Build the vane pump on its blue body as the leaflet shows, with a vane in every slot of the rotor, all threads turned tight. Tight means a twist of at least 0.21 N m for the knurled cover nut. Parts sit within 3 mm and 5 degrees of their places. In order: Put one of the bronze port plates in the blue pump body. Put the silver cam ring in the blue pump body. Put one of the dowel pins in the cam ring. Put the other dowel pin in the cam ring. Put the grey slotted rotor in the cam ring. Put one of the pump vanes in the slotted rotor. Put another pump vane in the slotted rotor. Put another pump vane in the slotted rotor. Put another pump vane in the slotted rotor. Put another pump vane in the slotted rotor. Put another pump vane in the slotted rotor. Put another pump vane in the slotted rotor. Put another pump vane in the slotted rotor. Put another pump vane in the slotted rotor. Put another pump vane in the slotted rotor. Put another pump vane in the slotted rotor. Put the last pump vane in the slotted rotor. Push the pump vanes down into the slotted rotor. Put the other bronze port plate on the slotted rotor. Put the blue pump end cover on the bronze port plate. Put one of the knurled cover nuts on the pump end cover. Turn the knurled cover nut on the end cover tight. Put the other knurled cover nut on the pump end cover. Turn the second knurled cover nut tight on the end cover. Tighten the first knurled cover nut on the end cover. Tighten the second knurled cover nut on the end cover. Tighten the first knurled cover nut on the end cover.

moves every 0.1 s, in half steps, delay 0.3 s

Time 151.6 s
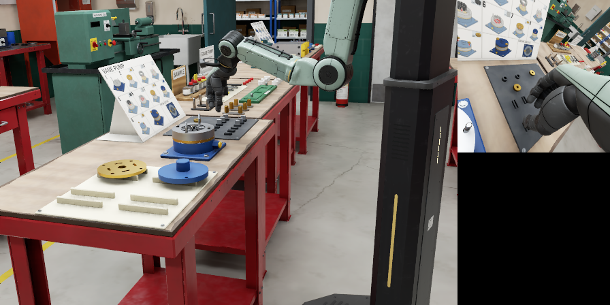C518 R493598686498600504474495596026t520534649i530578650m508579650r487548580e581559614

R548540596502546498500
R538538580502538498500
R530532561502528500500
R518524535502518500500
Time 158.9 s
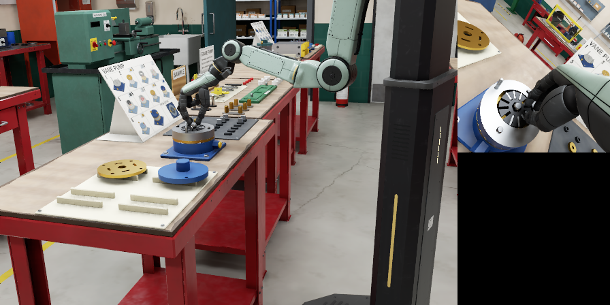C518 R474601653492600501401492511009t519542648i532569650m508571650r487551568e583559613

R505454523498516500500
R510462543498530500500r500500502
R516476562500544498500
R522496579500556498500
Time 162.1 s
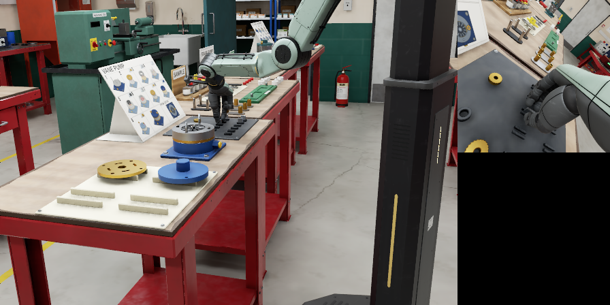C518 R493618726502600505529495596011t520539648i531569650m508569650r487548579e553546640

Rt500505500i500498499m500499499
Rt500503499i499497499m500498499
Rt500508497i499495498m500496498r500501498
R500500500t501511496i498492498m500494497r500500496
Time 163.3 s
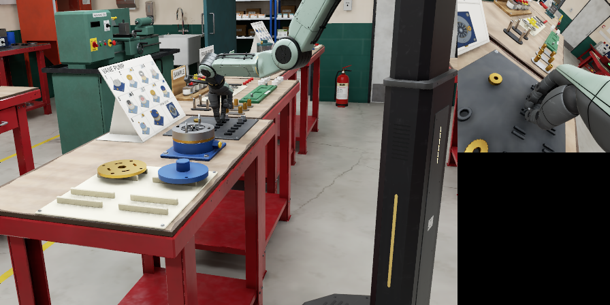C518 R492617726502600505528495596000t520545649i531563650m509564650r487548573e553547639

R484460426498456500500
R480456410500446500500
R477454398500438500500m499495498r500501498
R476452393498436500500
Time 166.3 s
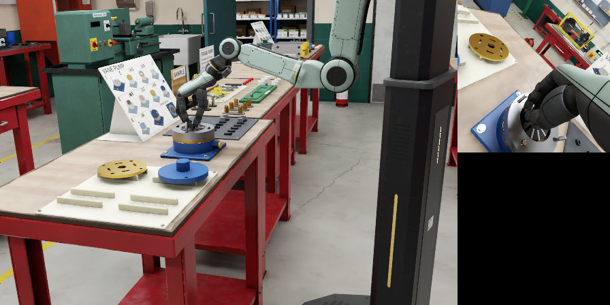C518 R473600638495600500400495502000t519545648i531563650m508564650r487551567e585559611

hold
hold
R500504500t501508498i499496499m500496499
R500508500t500502500i500499500m500499500
R500506500t500499500i500500499m500501500
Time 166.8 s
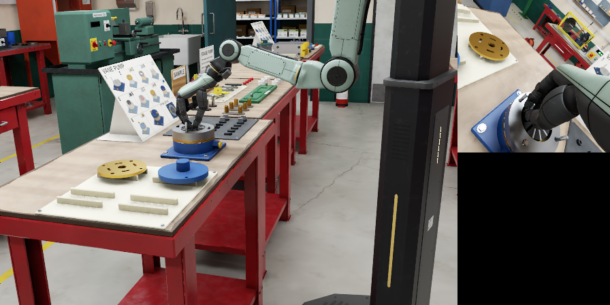C518 R473601638495600500400495502000t519545648i531563650m508564650r487551567e585559611

Ri500500499
Rt500499499i500501499m500501499
R500500500i500501500m500501499
R500492500t500496500i500504500m500504499
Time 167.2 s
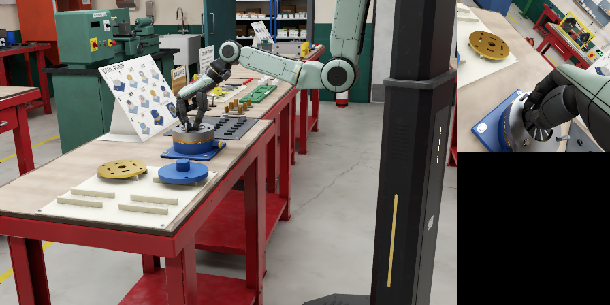C518 R473602638495600500400495502001t519544649i531564651m508564650r487551567e585559611

R500480500t500492500i500510500m500508500r500498505
R500468502500502500500t500490500i500512500m500511500r500497507
R503462505500504500500i500510500m500509500r500497508
R508460519500512500500t500497500m500505500r500499507
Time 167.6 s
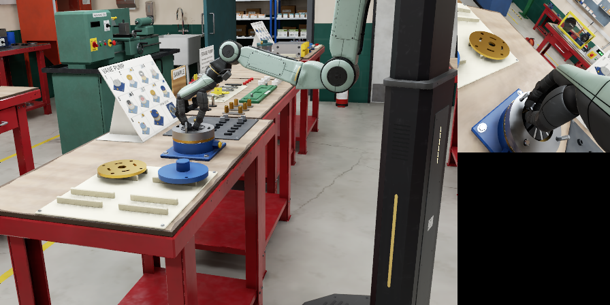C518 R473602638495600500400495502004t519543648i531565650m508566650r487551567e585559611

R516462537500522500500r500500505
R528474561500534500500r500501503
R537486582500546500500
R544498599500556500500r500500501
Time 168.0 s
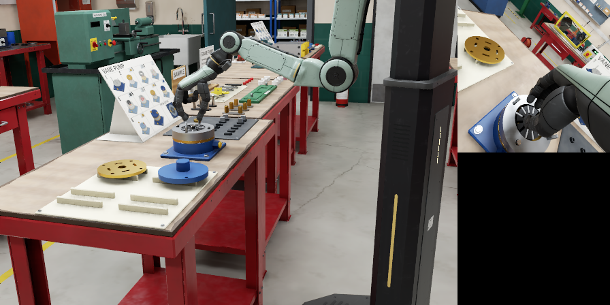C518 R474593640495600501400495507026t519533648i531578650m508578649r487548576e584559611

R548508606502562500500
R549518608502564498500
R548524606502562498500
R546530607502562500500
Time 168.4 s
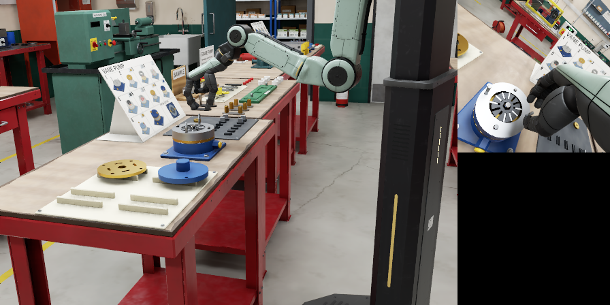C518 R480589654495600502406495534027t519533648i531579650m508578649r487548579e587559611

R546534607502562500500
R548534606502562500500
R548534606504562499500
R546536607503562497500
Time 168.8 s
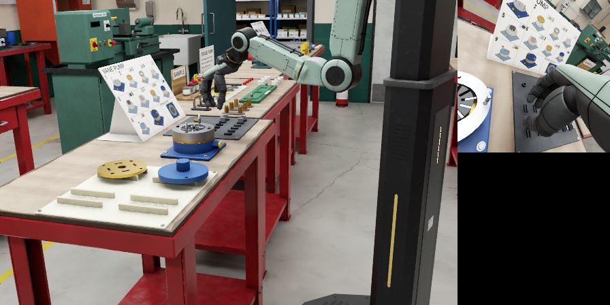C518 R492594681497600503437495577027t519533648i531579650m508578649r487548579e586559612

R546534607502560498500
R546534605502558500500
R542536597504556499500
R534534579503546497500
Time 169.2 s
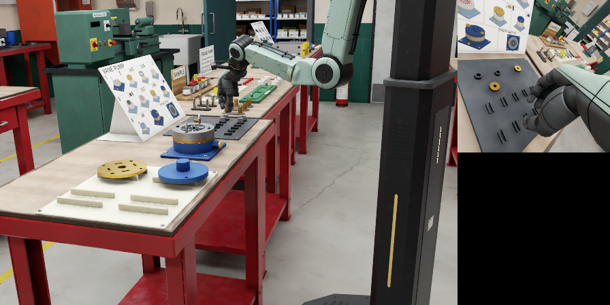C518 R502602704499600504479495598027t519533648i531579650m508578649r487548579e579558619

R526530560502534498500
R516522535502522500500
R507514515502510500500
R503508503
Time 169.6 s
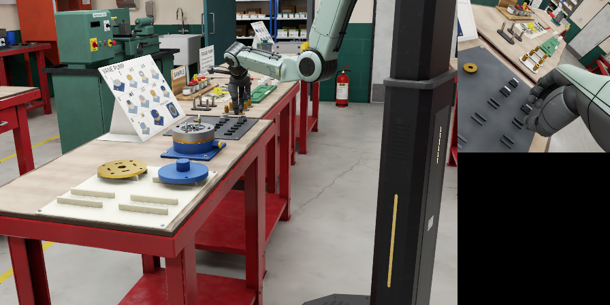C518 R511610725501600505519495598027t519533648i531579650m508578649r487548579e570555631

hold
R498500500500500500500
hold
Ri500499500m500499500
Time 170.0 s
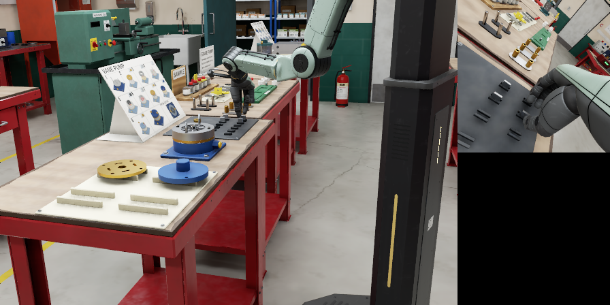C518 R514613730502600505529494596027t519533648i531579650m508578649r487548579e567553635

R500504500t500504500i500496500m500496500
R500506500
R500512500i500496500m500496500
R500516500t500503500i500496500m500496500
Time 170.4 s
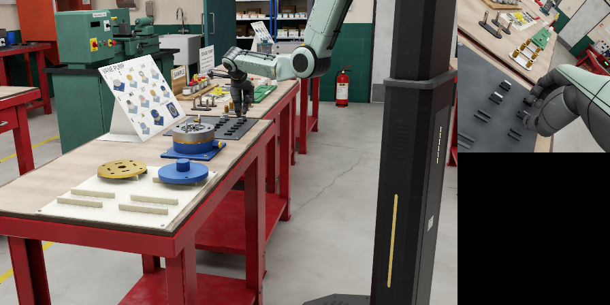C518 R514613731502600505529494596027t519533648i531579650m508578649r487548579e567553635

R500518500t500503500i500496500m500496500
R500518500t500503500i500496500m500496500
R500514500t500503500i500496500m500496500
R500508500t500503500i500496500m500496500
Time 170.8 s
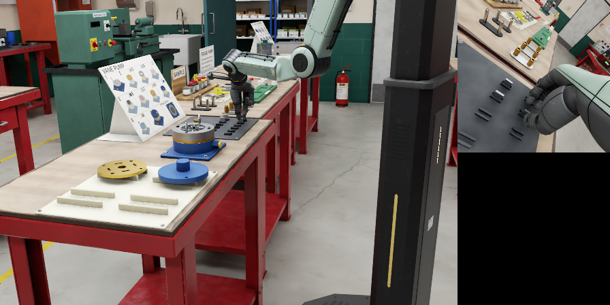C518 R514616731502600505529494596017t519537648i531574650m508573649r487548579e567553635

Rt500503500i500495500m500496500
Rt500503500i500495500m500496500
Rt500503500i500495500m500496500
Rt500504500m500496500
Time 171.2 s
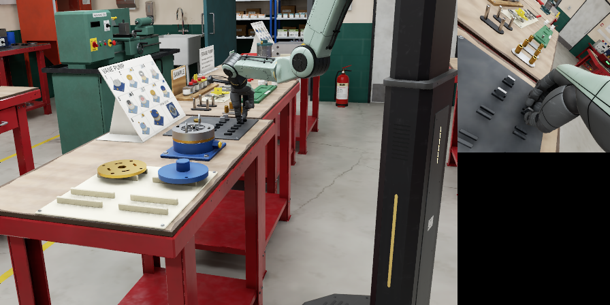C518 R513619731502600505529494596009t520540648i531569650m508569650r487548579e566553635

Rt500502500i499499500m500500499
Rt501506498i499498498m500498498r500501498
Rt501510496i498495497m500496497r500500496
Rt501511496m500495498
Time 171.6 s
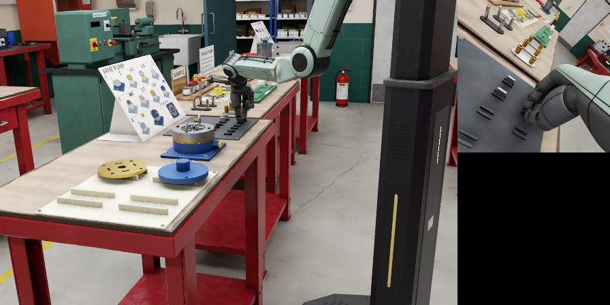C518 R513619731502600505529494596002t520543649i531564650m508564650r487548579e566553635

R500498500i499494498r500500497
R500496500m499495498r500500497
R500490500498498500500r500500497
R500484498r500501497
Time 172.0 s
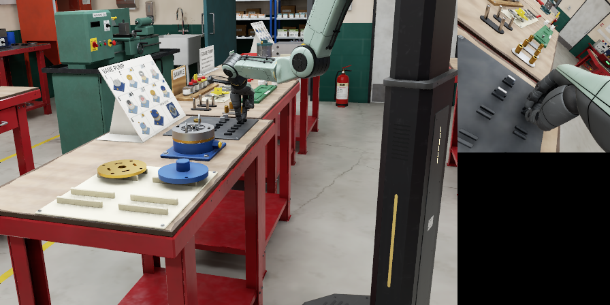C518 R513619731502600505529494596000t520545648i530564649m508564649r487548576e566553635

R493476489500492500500r500501497
R487468476500482500500
R479464462500468500500r500501497
R469464443500452500500
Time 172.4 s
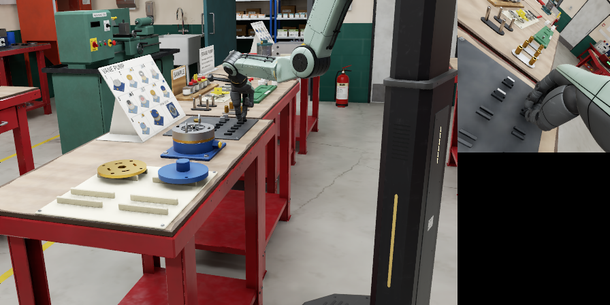C518 R513617731501600505528495596000t520545648i531564650m508564649r487548573e567553635

R462464433500444500500
R459466427500440500500r500501498
R457468426498436502500
R457470426498436502500
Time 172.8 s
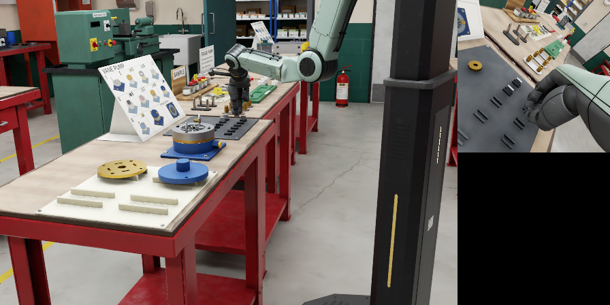C518 R510610724501600505510495599000t520545648i531564650m508564649r487550569e572556628

R457468428498436500500
R457468426498436500500
R456468422498434500500
R456466420498432500500
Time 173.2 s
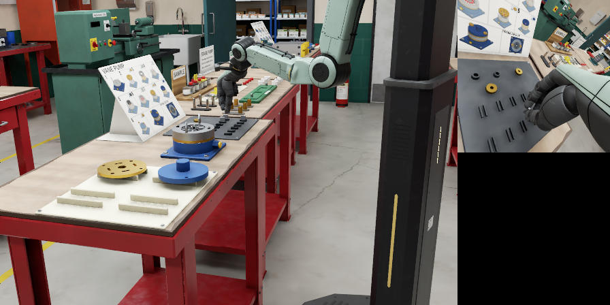C518 R500602706498600505458495591000t520545648i531564650m508564649r487551567e580558620

R451464419496428501500
R448464413496426501500
R445466408498422500500
R444474404498416500500
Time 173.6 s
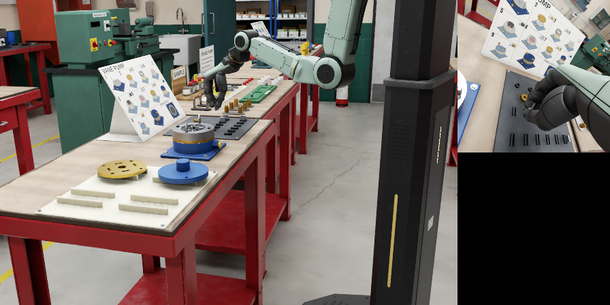C518 R490594688497600504420495559000t520545648i531564650m508564649r487551567e582559617

R445490408496420499500
R450512415496428499500
R461530433496442501500
R474540457498462500500
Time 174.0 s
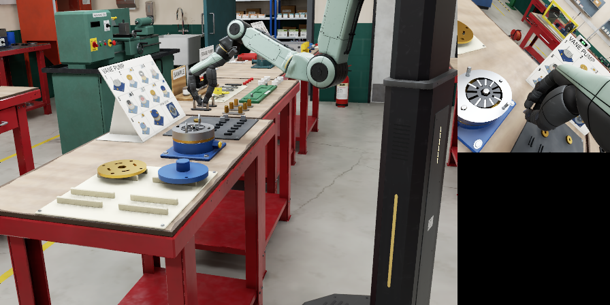C518 R479587668495600502400495503000t520545648i531564650m508564649r487551567e576558621

R487538476498480500500
R495528489498492500500
R500516498498498500500
hold
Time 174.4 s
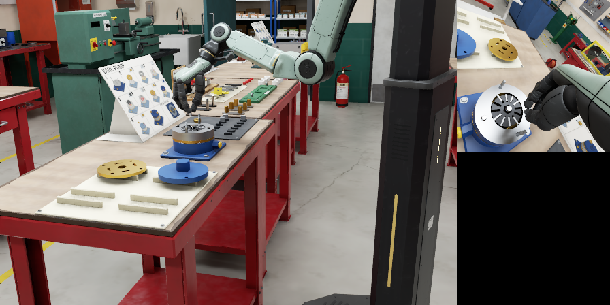C518 R470591654496600499407496463000t520545648i531564650m508564649r487551567e568556624

hold
hold
R500502498500496500500
R500508498500492500500
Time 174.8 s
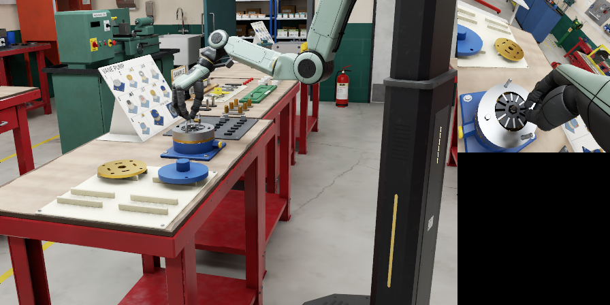C518 R469597652496600498410496458000t520545648i531564650m508564649r487551567e568555624

R500514498500490500500
R500516498500490500500
R500512500
R500506500
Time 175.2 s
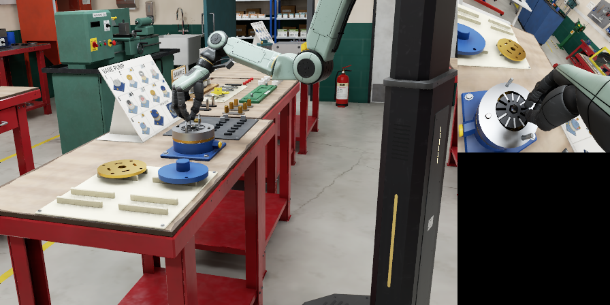C518 R469598652496600498411496455000t520545648i531564650m508564649r487551567e567555625

R500502500
hold
hold
R500502500
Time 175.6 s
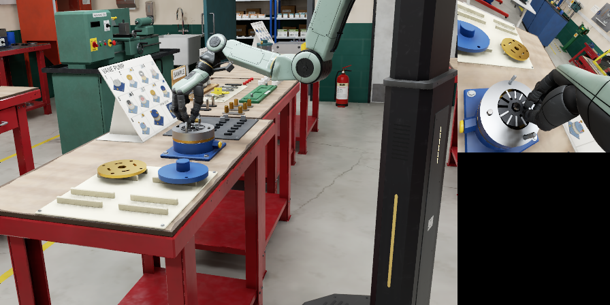C518 R469600651496600498413496451000t520545648i531564649m508564649r487551567e567555625

R500506500
R500506500
R502504498
hold
R500502500
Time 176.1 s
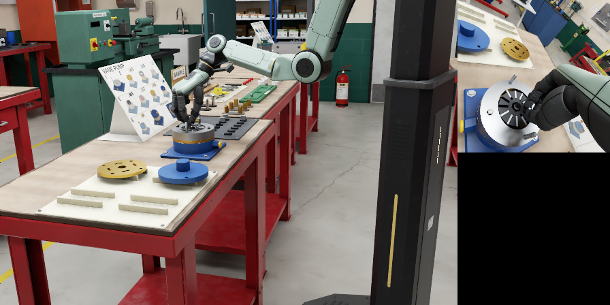C518 R469601652496600498413496451000t520545648i531564649m508564649r487551567e567555625

hold
hold
Rt501507498i499496499m500496498
Rt500502499i500499499m500499499
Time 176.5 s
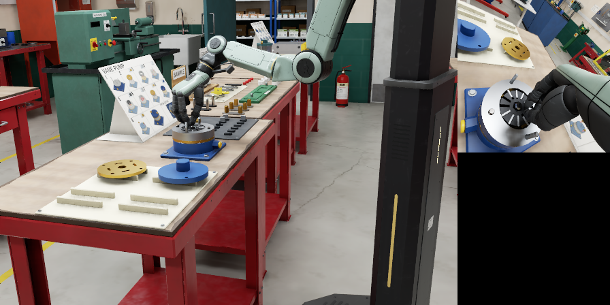C518 R470602651496600498413496451000t520545648i531564650m508564649r487551567e567555625

R500502500t500499500i500501500m500501500
hold
Ri500501500m500501500
R500500500t500499500i500501500m500501500
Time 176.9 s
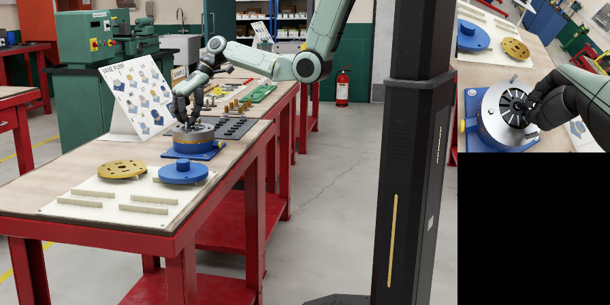C518 R470602651496600498413496451000t520544648i531564650m508564649r487551567e567555625

Rt500497500i500503500m500503500
Rt500491500i500509500m500509500r500499504
Rt500486500i500512500m500512500r500497507
Rt500488500r500497508
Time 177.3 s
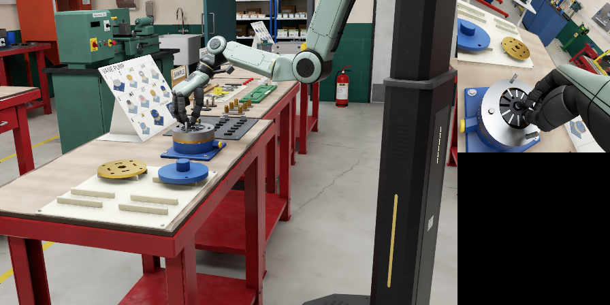C518 R470602651496600498413496451003t520543648i531566650m508566649r487551567e567555625

Rt500492501r500499507
Rt500496501i499502500r500500505
Rr500500504
Rr500500502
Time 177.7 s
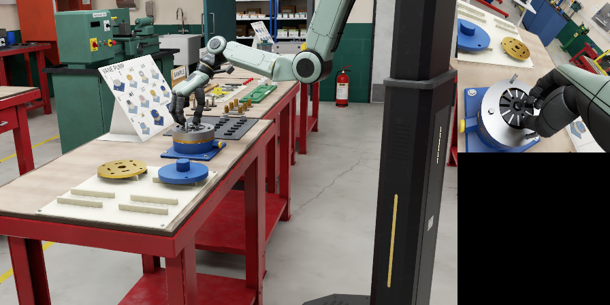C518 R469602651496600498413496451026t519532648i531577650m508577649r487548574e567555625

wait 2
R500500500t500499500
R500496500t500500501
R500488500
R500474500t500502500
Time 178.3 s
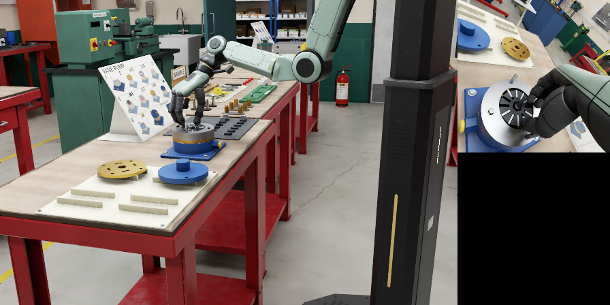C518 R469602651496600498413496451030t519529648i530579650m508578649r487548579e567555625

R500462500t500503499
R501450504500502500500t500504499
R502444510500506500500t500503500
R508452525500520500500
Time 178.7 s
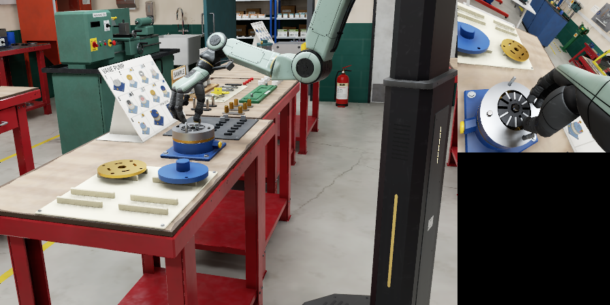C518 R469598651496600498413496451029t519530649i530579650m508578649r487548579e567555625

R516464546500538500500
R523482569500556498500
R527498586500570500500
R529514596500576500500
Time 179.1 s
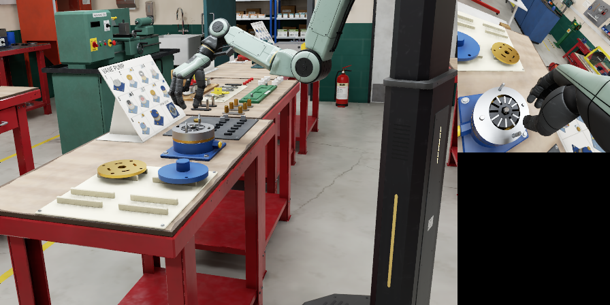C518 R471587655496600499408495461026t520533649i530579650m508579649r487548579e566555626

R529524596500578500500
R528526590502576500500
R527526586504570499500
R526526582504566501500
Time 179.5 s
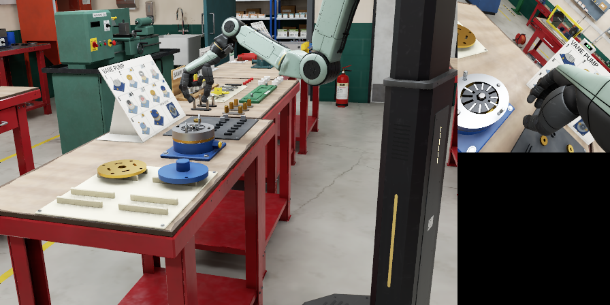C518 R477587675496600499401496514026t520534649i530579650m508579649r487548579e572556624

R523526577502564502500
R523524575502562500500
R520522573504560499500
R520522571504558499500
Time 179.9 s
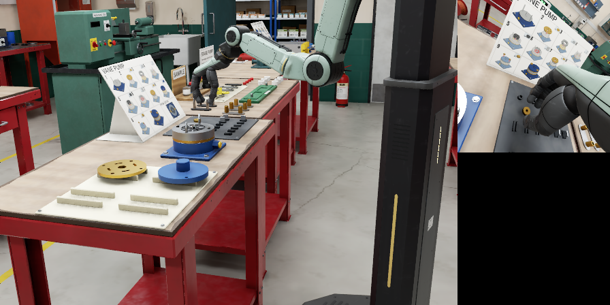C518 R483593694496600502422496562026t520534649i530579650m508579649r487548579e575557623

R522524571502558498500
R522522571502558498500
R522522571502558500500
R520524573502560500500
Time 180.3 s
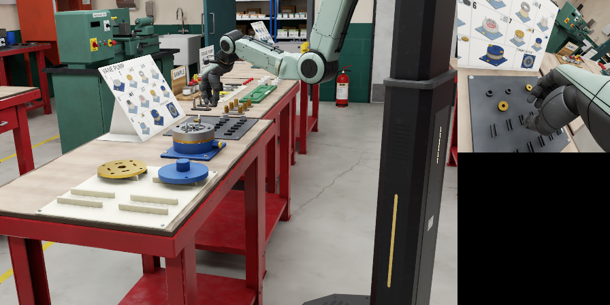C518 R487597708497600504452495588026t520534649i530579650m508579649r487548579e571556626

R520524571502558498500
R518528562502550498500
R515534548502540498500
R511536532502526498500
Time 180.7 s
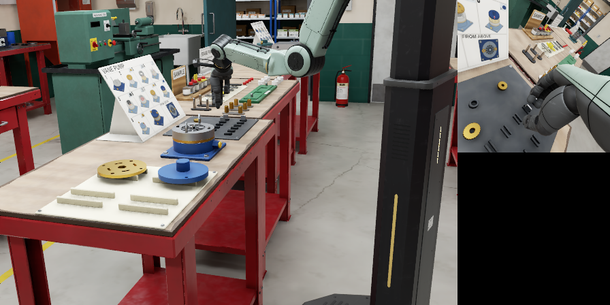C518 R492603726499600504501496600026t520534649i530579650m508579649r487548579e562552635

R506532517502514500500
R501526506500506500500
R500518502
R500508500
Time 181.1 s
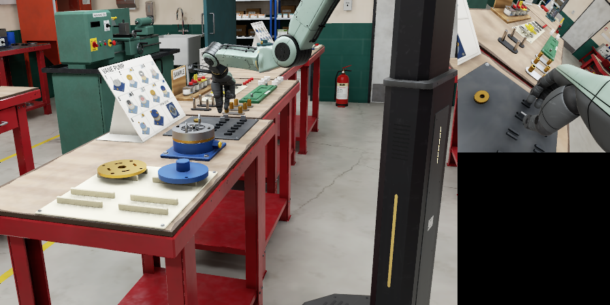C518 R495609735501600505526495596026t520534649i530579650m508579649r487548579e554545644

hold
hold
R500502500t500503500i500498500m500497500
R500506500500502500500t500505500i500496500m500496500
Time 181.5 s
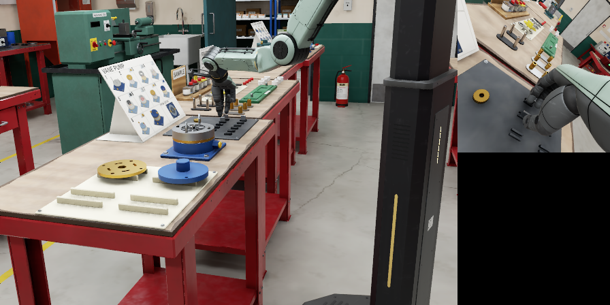C518 R495613736501600505529495596026t520534649i530579650m508579649r487548579e552544645

R502512500m500496500
R502518500t500505500i500496500m500496500
R502518500502500500500t500504500i500496500m500496500
R500516500t500504500i500496500m500496500
R500512498t500504500i500496500m500496500
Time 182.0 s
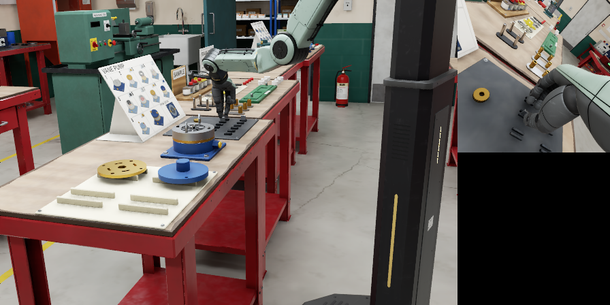C518 R495615736501600505529495595018t520538649i530575650m508575649r487548579e552544645

R500506500t500504500i500496500m500496500
R500502500t500504500i500496500m500496500
Rt499505500i500495500m500496500
R500500500t499505500i500495500m500496500
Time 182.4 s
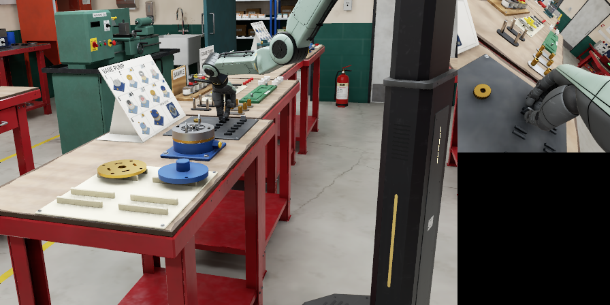C518 R496618736502600505529494595007t520543649i530570650m508569650r487548579e551543646

Rt500501499i500499500m501500500
Rt501506498i499498499m500498499r500500499
Rt501511496i499496498m500496498r500500496
Rt501513496i499495498m499495497
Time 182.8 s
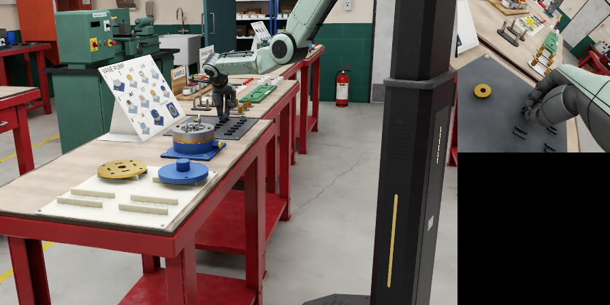C518 R496618736501600506529494595001t519546650i531566651m508566650r487548579e551543646

R500498500r500500496
R500494500t501512496i499494498m499494497r500500497
R500488498r500500497
R499484494500496500500r500501497
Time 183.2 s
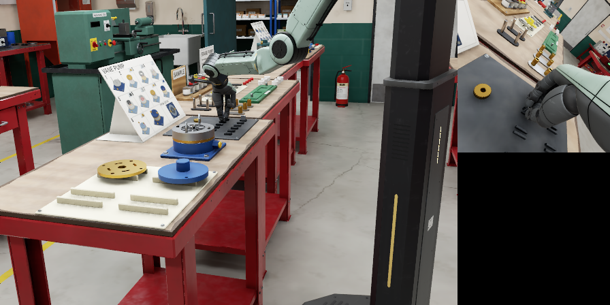C518 R496619736502600506529494595000t520547649i531566650m508566650r487548576e551543646

R497478484500490500500
R496472472500480500500r500501497
R490468453500468500500
R488468437500458500500r500501497
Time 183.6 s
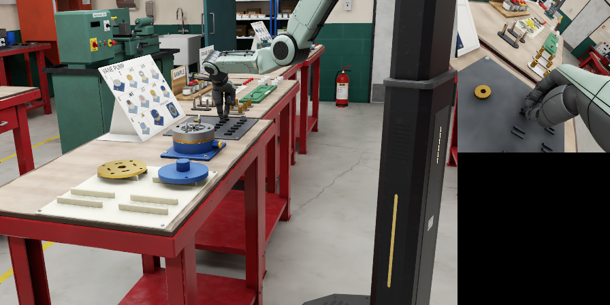C518 R495616735501600506527494596000t520547649i531566650m508566649r487549572e552544645

R486468427500450500500
R484470420500444500500
R484470418500442500500m500494498r500502499
R484470418500442500500
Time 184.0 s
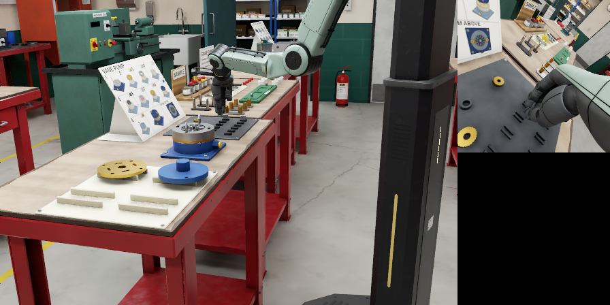C518 R493609724500600506501494600000t520547649i531566650m507566649r487550569e561551635

R484470418500442500500
R484470418498442500500
R483470416498440500500
R483468416498440500500
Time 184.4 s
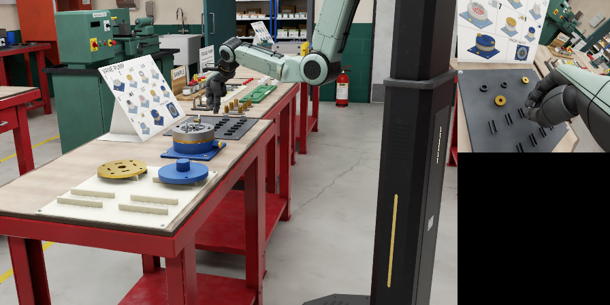C518 R490602706498600507458493591000t520547649i531566650m508566650r487552567e573557624

R482466412498438500500
R482468408498436500500
R479468404498432500500
R477472398496428501500
